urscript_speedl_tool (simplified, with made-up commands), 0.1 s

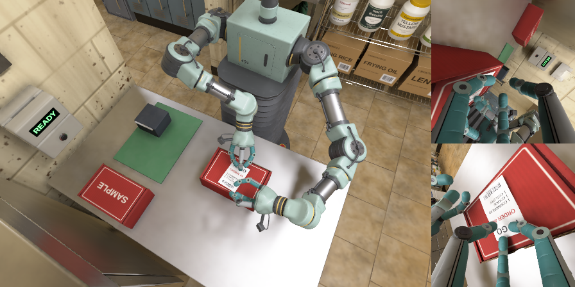R 39 883 384, -8 78 -62, 10 62 77, 24, tips 0 -20 146, 17 10 146, -17 10 146. L 16 844 269, -83 35 43, -55 -47 -69, 29, tips 0 21 147, 24 -10 147, -18 -11 147. Base. Camera 985, -6 88 48, 100 7 0

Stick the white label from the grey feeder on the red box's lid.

right: speedl(in_tool([-0.002, 0.001, -0.003, 0.00, 0.00, 0.00]), a=5)
right: rq_move(195)
right: set_thumb([0.000, 0.000, 0.000])
right: set_index([0.000, 0.000, 0.000])
right: set_middle([0.000, 0.000, 0.000])
left: speedl(in_tool([-0.005, 0.002, -0.008, -0.02, 0.12, 0.01]), a=5)
left: rq_move(207)
left: set_thumb([0.000, 0.000, 0.000])
left: set_index([0.000, 0.000, 0.000])
left: set_middle([0.000, 0.000, 0.000])
set_base([0.000, 0.000, 0.00])
